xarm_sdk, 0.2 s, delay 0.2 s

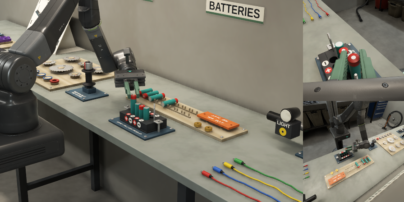R 469 -87 111, -44 -83 -34, -88 47 0, 20. Camera -532 -1463 693, 58 74 -34, 79 -62 1
arm.set_servo_cartesian([469.1, -86.9, 110.5, -179.5, -70.3, -118.4])
arm.set_gripper_position(153)

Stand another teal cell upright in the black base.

arm.set_servo_cartesian([469.5, -87.1, 100.1, -179.7, -70.2, -118.2])
arm.set_gripper_position(68)
